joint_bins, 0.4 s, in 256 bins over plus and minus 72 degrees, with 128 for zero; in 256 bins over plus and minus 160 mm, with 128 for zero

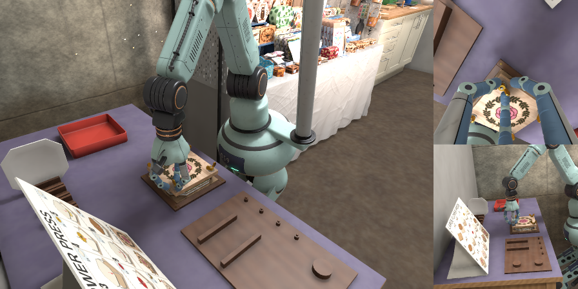R joints -21 12 111 -6 47 106, 393 152 66, 0 0 -100, 15 -99 0, 21, tips 0 -18 146, 15 9 146, -18 9 147. Torso joints 149. Base. Camera 689 650 560, -56 -62 -54, -75 66 1

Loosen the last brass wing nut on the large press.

128 128 128 128 128 114 35 128 128 128 128 128 128 129 128 128 128 128 128 128
